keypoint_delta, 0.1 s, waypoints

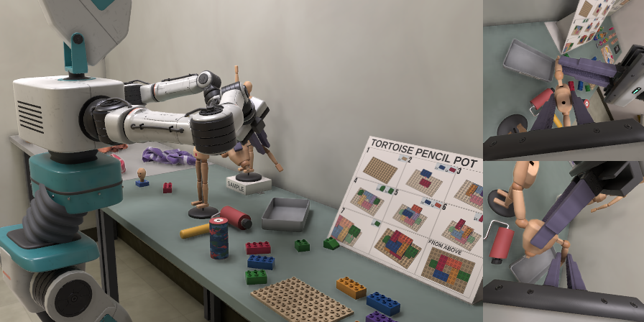R 60 343 1528, 31 68 66, 58 -69 44, 14. L -19 353 1525, 34 74 -59, 11 -65 -75, 37. Base. Camera 576, 0 24 97, 100 1 0

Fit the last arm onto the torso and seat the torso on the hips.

R495502497507490506490509494 L499500500497523527505475472 B500500500
